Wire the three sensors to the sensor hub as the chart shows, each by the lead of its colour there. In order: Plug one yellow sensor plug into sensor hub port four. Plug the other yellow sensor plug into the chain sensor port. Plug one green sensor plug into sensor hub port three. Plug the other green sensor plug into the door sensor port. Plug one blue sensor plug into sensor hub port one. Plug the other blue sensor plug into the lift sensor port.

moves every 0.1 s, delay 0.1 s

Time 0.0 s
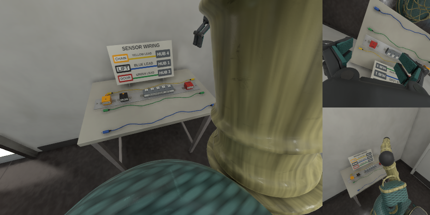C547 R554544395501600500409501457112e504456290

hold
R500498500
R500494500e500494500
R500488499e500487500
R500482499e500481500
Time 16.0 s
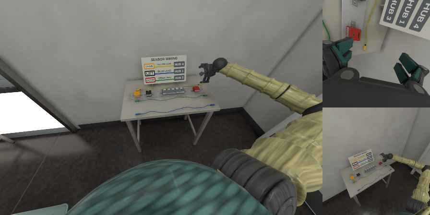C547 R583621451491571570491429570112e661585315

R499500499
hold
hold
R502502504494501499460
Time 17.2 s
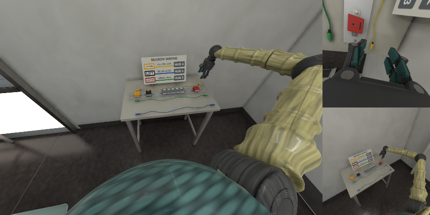C547 R592632473496596527488472595060e635549347

R507530521483500497500e442492548
R504531513484500497500e446501542
R500526505486500497500e458513533
R499520498491500498500e476517520
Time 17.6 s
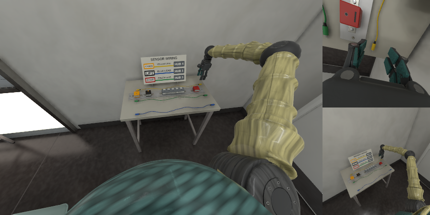C548 R594645480499600503487497599060e612549363

R499513497e490511509
R500506498e497508505
R500502499
hold
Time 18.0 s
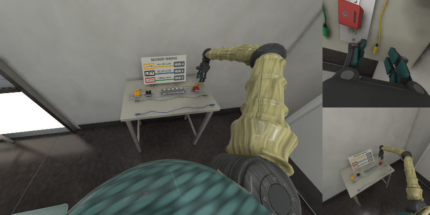C548 R594648480500600500488500599060e610551366

hold
R502500498500501500500
hold
hold
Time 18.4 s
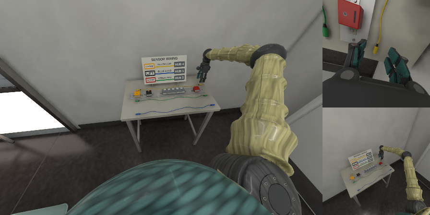C547 R596648480500600500488500599060e612551367

hold
R500500500
hold
R500499501
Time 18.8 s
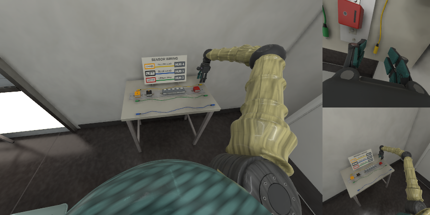C547 R596648480500600500488500599060e612552367

R499499501
hold
R499499500
hold
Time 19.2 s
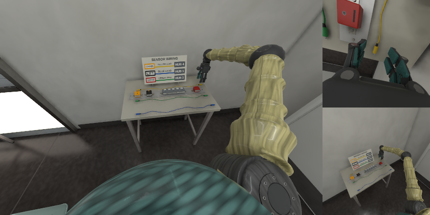C547 R596649481500600500488500599060e612552367

R499499499500500500476
R498502499
R498507499500499500500
R497512499
